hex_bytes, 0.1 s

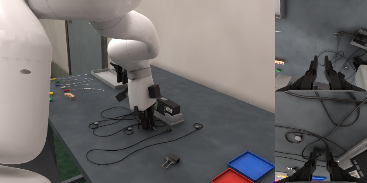R 44 388 710, 20 97 -13, 53 0 85, 21. L -48 296 884, 0 100 0, 80 0 -60, 18. Camera 417, 1 37 93, 100 -3 0

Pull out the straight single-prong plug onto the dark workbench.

800800800800800800C1D800800800800800800CBF
